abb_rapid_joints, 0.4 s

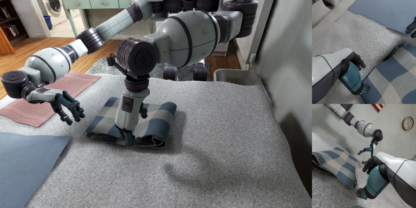R joints 109 43 -50 43 134 -85 -94, 951 -375 87, 18 55 -81, 9 82 57, 66, tips 22 14 153, 30 101 154, 6 102 155. L joints 136 3 -92 47 86 -79 31, 973 -97 113, -41 10 -91, -88 20 42, 64, tips 21 -15 153, 30 -100 155, 6 -101 155. Torso joints 125. Camera 1357 73 544, -75 -20 -63, -22 97 -5
T_ROB_R: MoveAbsJ [108.8,42.8,-50.4,43.3,133.9,-84.7,-93.6], vmax, fine, tool0;
T_ROB_R: g_MoveTo 66.4;
T_ROB_R: Set_thumb [21.7,14.4,153.3];
T_ROB_R: Set_index [29.8,100.8,154.5];
T_ROB_R: Set_middle [5.8,101.6,154.6];
T_ROB_L: MoveAbsJ [135.8,3.4,-92.1,47.2,85.9,-79.3,31.4], vmax, fine, tool0;
T_ROB_L: g_MoveTo 64.5;
T_ROB_L: Set_thumb [21.0,-15.5,153.2];
T_ROB_L: Set_index [29.9,-100.2,154.8];
T_ROB_L: Set_middle [5.7,-100.5,154.5];
Set_torso [125.4];

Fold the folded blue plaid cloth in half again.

T_ROB_R: MoveAbsJ [108.8,42.8,-50.4,43.4,133.9,-84.7,-93.6], vmax, fine, tool0;
T_ROB_R: g_MoveTo 66.9;
T_ROB_R: Set_thumb [21.6,14.5,153.2];
T_ROB_R: Set_index [29.7,100.1,154.5];
T_ROB_R: Set_middle [5.8,101.7,154.6];
T_ROB_L: MoveAbsJ [133.0,3.5,-91.8,45.1,85.9,-80.9,33.6], vmax, fine, tool0;
T_ROB_L: g_MoveTo 65.8;
T_ROB_L: Set_thumb [21.0,-14.9,153.2];
T_ROB_L: Set_index [29.8,-100.9,154.8];
T_ROB_L: Set_middle [5.7,-101.0,154.5];
